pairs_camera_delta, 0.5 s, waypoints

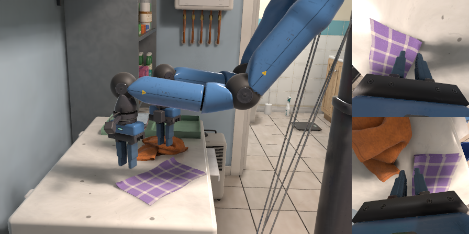R -36 82 1202, 0 97 26, 87 13 -48, 21. L -140 130 1031, 0 96 28, -86 -14 49, 26. Base. Camera 502, 2 -96 -29

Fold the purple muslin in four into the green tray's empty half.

R: position x=-19 y=-17 z=-12 rotation rx=+0.5 ry=-19.4 rz=-3.7 grip=+31 | L: position x=+47 y=-13 z=-21 rotation rx=+3.5 ry=-19.0 rz=-4.9 grip=+26 | base forward=+0 left=+0 turn_left=+0.0
